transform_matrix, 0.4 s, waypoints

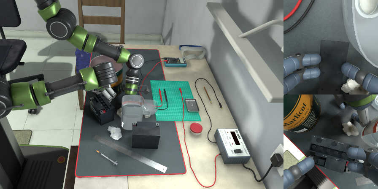R 438 71 140, 13 33 -93, 79 -61 -11, 48, tips 0 -34 130, 12 32 131, -12 32 131. L 558 136 0, 0 -2 -100, -15 -99 2, 30, tips 0 24 129, 12 -23 130, -12 -23 130. Base. Camera 555 -709 862, 5 74 -67, 100 0 7
right matrix: 0.607 0.785 0.125 0.438 0.720 -0.609 0.332 0.071 0.337 -0.111 -0.935 0.140; gripper: 0.048; thumb: 0.000 -0.034 0.130; index: 0.012 0.032 0.131; middle: -0.012 0.032 0.131
left matrix: 0.989 -0.150 0.002 0.558 -0.150 -0.988 -0.021 0.136 0.005 0.020 -1.000 0.000; gripper: 0.030; thumb: 0.000 0.024 0.129; index: 0.012 -0.023 0.130; middle: -0.012 -0.023 0.130
base: 0.000 0.000 0.000

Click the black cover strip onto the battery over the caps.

right matrix: 0.607 0.785 0.125 0.438 0.720 -0.609 0.332 0.071 0.337 -0.111 -0.935 0.141; middle: -0.012 0.032 0.130
left matrix: 0.989 -0.150 0.002 0.557 -0.150 -0.989 -0.018 0.136 0.005 0.018 -1.000 0.000; gripper: 0.015; thumb: 0.000 0.020 0.128; index: 0.012 -0.020 0.129; middle: -0.012 -0.020 0.129
